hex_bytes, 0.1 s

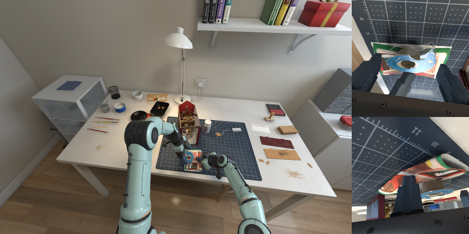R 139 799 463, -45 74 50, -73 1 -68, 0. L 68 772 478, 42 90 -12, 27 0 96, 94. Camera 820, 0 69 72, 100 0 0

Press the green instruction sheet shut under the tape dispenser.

800800800800800800FEC80F7FB82F800800800000
